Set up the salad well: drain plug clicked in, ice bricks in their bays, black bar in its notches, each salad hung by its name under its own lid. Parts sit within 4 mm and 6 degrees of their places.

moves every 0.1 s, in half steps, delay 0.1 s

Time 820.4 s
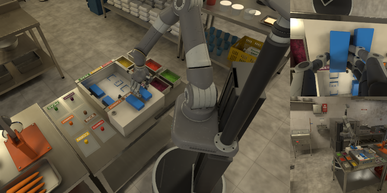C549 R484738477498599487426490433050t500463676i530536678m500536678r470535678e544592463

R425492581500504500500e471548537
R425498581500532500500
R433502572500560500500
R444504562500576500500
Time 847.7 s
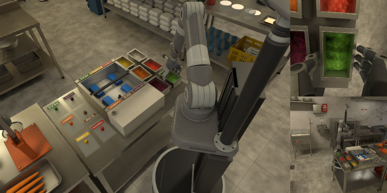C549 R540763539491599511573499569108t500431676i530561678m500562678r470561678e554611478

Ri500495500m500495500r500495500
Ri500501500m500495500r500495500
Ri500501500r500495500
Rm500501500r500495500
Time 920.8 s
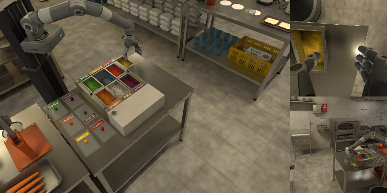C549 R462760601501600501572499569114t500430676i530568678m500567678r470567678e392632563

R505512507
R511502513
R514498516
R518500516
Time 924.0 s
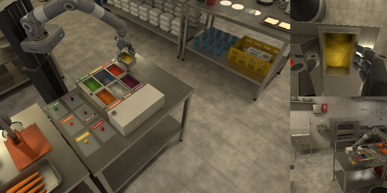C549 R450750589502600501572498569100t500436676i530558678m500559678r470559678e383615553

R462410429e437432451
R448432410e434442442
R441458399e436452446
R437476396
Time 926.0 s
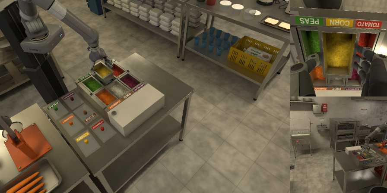C549 R412732526502600501573498569099t500436676i530558678m500558678r470559678e344590523

R508530503498502504500e525524491
R506548503e535530492
R502558502t500511500i500494500m500494500r500494500
R498548500t500504500i500498500m500498500r500498500
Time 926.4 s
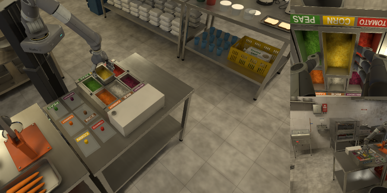C549 R413740527499600500573500568099t500436676i530558678m500558678r470559678e348594521

R498530500t500499500i500501500m500501500r500501500
R500510500t500498500i500502500m500502500r500502500
Rt500497500i500504500m500504500r500504500
Rt500496500i500505500m500505500r500505500
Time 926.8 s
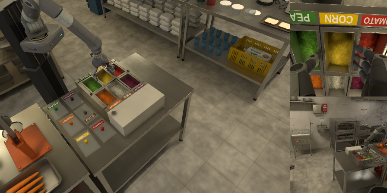C549 R413745527501600500573499568103t500434676i530559678m500559678r470560678e352598520

Rt500495500i500510500m500509500r500509500
Rt500497500i500507500m500509500r500506500
Rm500505500
hold
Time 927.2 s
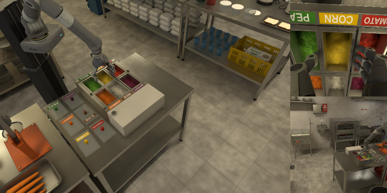C549 R413746527500600500573500568115t500430676i530568678m500568678r470567678e353598520

R500496500m500499500
R500484500t500501500
R500476502t500501500
R498478500
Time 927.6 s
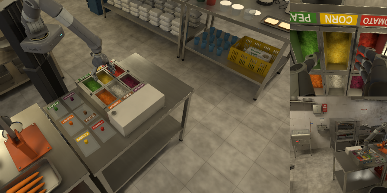C549 R413744527500600500573500568114t500430676i530568678m500568678r470567678e352598521

R500484500
R502490500
R500494500
hold
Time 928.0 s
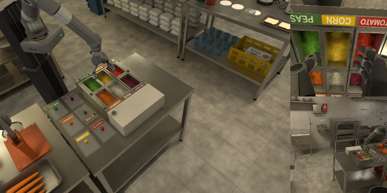C549 R413740527500600500573500568114t500431676i530568678m500568678r470567678e350595521

hold
hold
R506488505502500498500
R513478512505500494500
R529482525512500487500
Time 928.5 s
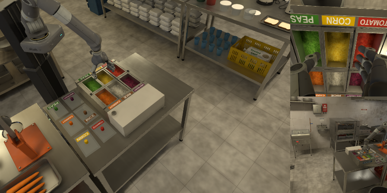C549 R413739527500600501573499568114t500431676i530568678m500568678r470567678e349595521

R548496542518500482500
R557508549516500482500
R555516549512500487500
R540516539507500493500
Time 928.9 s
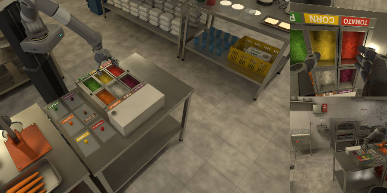C549 R423738535512599511572484567114t500431676i530568678m500568678r470568678e348597518

R526514523
R511518509
R504524502
R500528500
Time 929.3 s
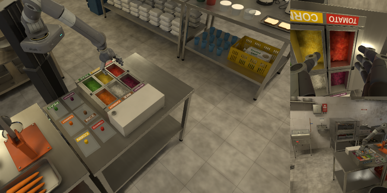C549 R429742541514598513572480567114t500431676i530568678m500568678r470568678e353601518

R500524500
R506512505
R511504511
R509500511
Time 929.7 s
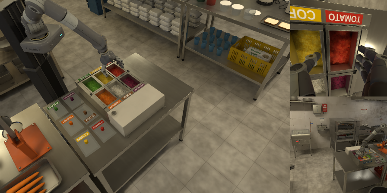C549 R430746542515598514572480567114t500431676i530568678m500568678r470568678e356604518

R505500507
hold
hold
hold
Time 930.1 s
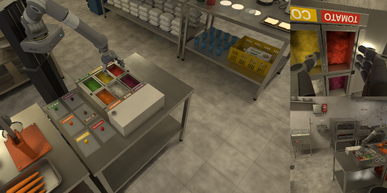C549 R431747543514598513572480567115t500430676i530568678m500568678r470568678e357604519

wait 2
R498486498
R494470495i500496500m500497500r500497500
R491462493t500501500i500489500m500489500r500489500
R485464488t500499500i500488500m500489500r500489500
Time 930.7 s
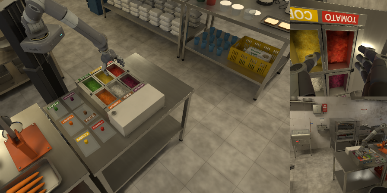C549 R430742543515598513572480567113t500430676i530566678m500566678r470566678e354601519

R466472476t500499500i500488500m500489500r500489500
R442480459i500488500m500488500r500489500
R418486444500500502500i500488500m500488500r500488500e429476472
R405490435t500501500i500488500m500488500r500488500
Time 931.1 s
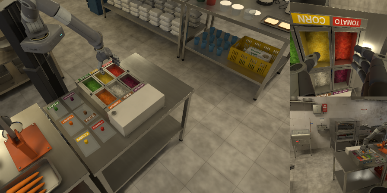C549 R423737537515598513572480567102t500429676i530553678m500554678r470554678e346596517

R399496430500500502500i500488500m500488500r500488500
R399498430500500504500i500488500m500488500r500488500
R399502430498500504500i500488500m500488500r500488500
R399506430498500504500i500488500m500488500r500488500
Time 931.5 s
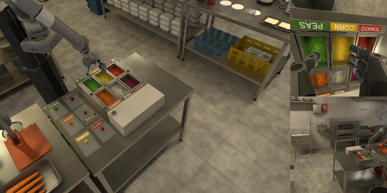C549 R401735522514598512572481567087t500430676i530539678m500540678r470540678e329591512

R397508430498500504500t500512500i500499499m500499499r500499499
R397510432498500504500t500511500i500497500m500497500r500497500
R399512432497500506500t500518500i500497500m500497500r500496500
R401514430497500506500t500515500r500495500
